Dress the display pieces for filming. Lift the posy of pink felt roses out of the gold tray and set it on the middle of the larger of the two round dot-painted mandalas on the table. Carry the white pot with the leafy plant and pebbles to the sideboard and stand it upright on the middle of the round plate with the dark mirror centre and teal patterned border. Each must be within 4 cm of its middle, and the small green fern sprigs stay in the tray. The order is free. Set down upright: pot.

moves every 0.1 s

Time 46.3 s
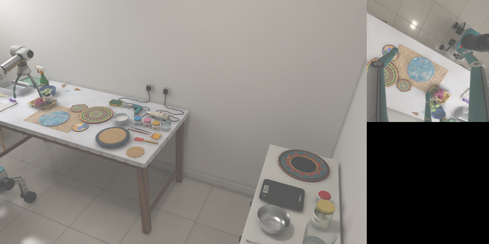C532 R243737701500600500409500541175t500404700i583548700m417548700e217690618

R498499500
R497500502500499500500t500506500i495497500m505497500
R495501505501497499500t500512500i490494500m510494500
R492504511501492498500t500512500i490494500m510494500
R487508519502487497500t500511500i491495500m509495500
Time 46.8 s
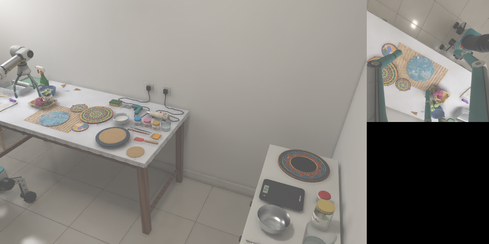C532 R242738702501600500408500539156t500416700i573542700m427542700e217690619

R483512527502483496500t500511500i490495500m510495500
R480515533503480495500t500511500i491495500m509495500
R478517536503477495500t500511500i491495500m509495500
R476517537503476495500t500511500i491494500m509494500
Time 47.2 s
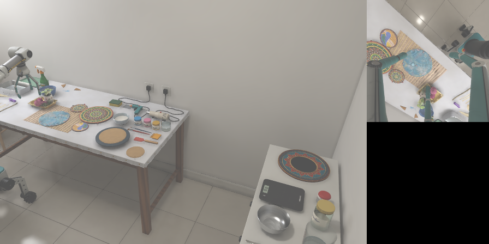C532 R238742710504600503403504523132t500429700i563536700m437536700e222690623

R476518537504476495500t500511500i491494500m509494500
R476518537504476495500t500511500i490494500m510494500
R476518537504476495500t500511500i490495500m510495500
R477518537504475495500t500511500i490495500m510495500
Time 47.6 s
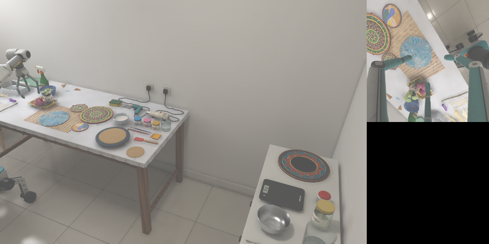C532 R231749724509599508401510493098t500446700i549528700m451528700e228689629

R477517538504476495500t500512500i490494500m510494500
R477517538504476495500t500511500i490494500m510494500
R477517537504476495500t500505500i496497500m504497500
R477518537504475495500t500503500i496497500m504497500
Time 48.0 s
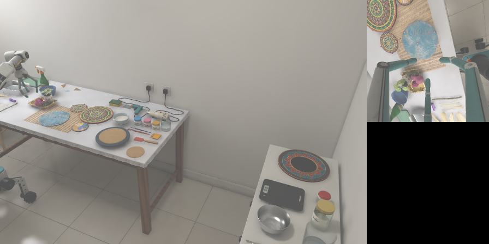C532 R225754736512598514407516468072t500459700i537521700m463521700e232685638

R477518537504475495500t500505499i494496499m506496499
R477518537503475495500t500515497i481490496m519490496
R477518538504476495500t500504499i495498499m505498499
R477518537504476495500t500494501i505503501m495503501
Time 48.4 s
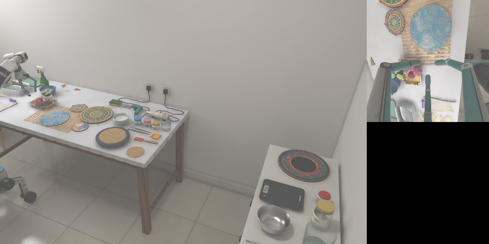C532 R219760747513597519418522448045t500470698i525514697m475514697e234682649

R477518537504476495500
R478517537504476495500i505503501m495503501
R480517534504475495500
R483515529504476496500
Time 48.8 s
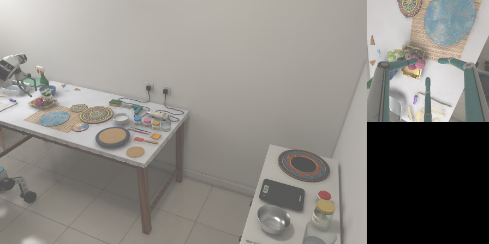C532 R212766761513595527438529427065t500461699i534520699m466520699e235678661

R486514523503478496500
R489513519503481496500
R490517519502486497500
R491523522e512507532
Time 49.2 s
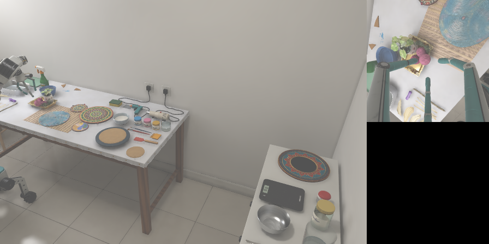C532 R208771768510594532456533416065t500461699i534520699m466520699e237679668

R493529523e518514539
R495533522e522519540
R497530517e518517532
R498523511
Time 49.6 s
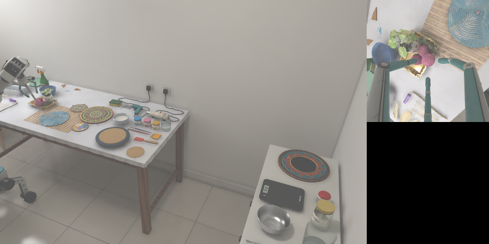C532 R207780775510594532459533415065t500461699i534520699m466520699e242682680

R499514506
R499507503
hold
hold
